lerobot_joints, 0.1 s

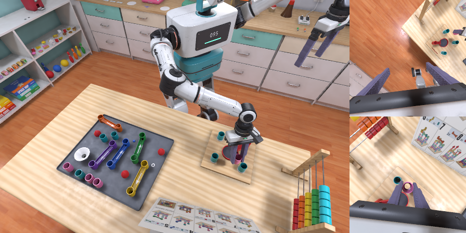R joints 93 23 -110 72 -98 68 73, 623 -171 126, 27 -10 -96, -34 -94 1, 33. L joints 137 32 -121 74 -53 99 -147, 496 245 439, 0 0 -100, 0 -100 0, 128. Torso joints 341. Base. Camera 796 -585 899, -54 30 -78, 50 87 -2
{"right_j1.pos": 93.5, "right_j2.pos": 22.6, "right_j3.pos": -109.9, "right_j4.pos": 71.7, "right_j5.pos": -97.6, "right_j6.pos": 68.0, "right_j7.pos": 72.9, "right_grip.pos": 26, "left_j1.pos": 137.4, "left_j2.pos": 32.4, "left_j3.pos": -121.4, "left_j4.pos": 73.6, "left_j5.pos": -52.5, "left_j6.pos": 99.2, "left_j7.pos": -146.7, "left_grip.pos": 100, "t1.pos": 341.0, "forward.pos": 0.0, "left.pos": 0.0, "turn_left.pos": 0.0}

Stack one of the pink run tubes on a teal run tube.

{"right_j1.pos": 92.5, "right_j2.pos": 19.3, "right_j3.pos": -109.4, "right_j4.pos": 68.7, "right_j5.pos": -97.8, "right_j6.pos": 67.6, "right_j7.pos": 73.0, "right_grip.pos": 0, "left_j1.pos": 137.4, "left_j2.pos": 32.4, "left_j3.pos": -121.4, "left_j4.pos": 73.6, "left_j5.pos": -52.5, "left_j6.pos": 99.2, "left_j7.pos": -146.7, "left_grip.pos": 100, "t1.pos": 341.0, "forward.pos": 0.1, "left.pos": 0.0, "turn_left.pos": 0.0}
